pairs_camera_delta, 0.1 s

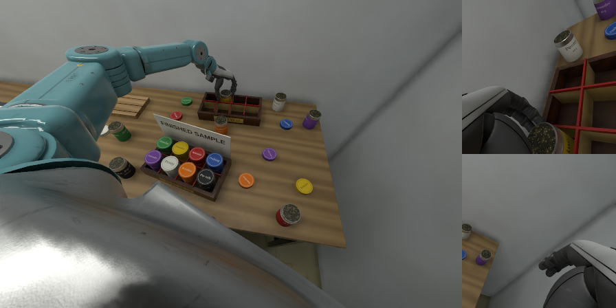R 317 -126 145, 0 55 84, 52 -71 47, 96, tips 15 -12 123, 21 106 124, 4 106 125. L -24 -272 698, 1 55 84, -81 50 -32, 61, tips 15 -8 125, 21 -84 125, 4 -84 125. Base. Head 31 57. Camera 507, 0 -55 -84

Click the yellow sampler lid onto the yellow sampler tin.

R: thumb thumb_x=+0 thumb_y=+0 thumb_z=+0 | L: position x=+0 y=-4 z=-6 grip=+1 thumb thumb_x=+0 thumb_y=+1 thumb_z=+0 index index_x=+0 index_y=-1 index_z=+0 middle middle_x=+0 middle_y=-1 middle_z=+0 | head pan=+0.1 tilt=-0.1
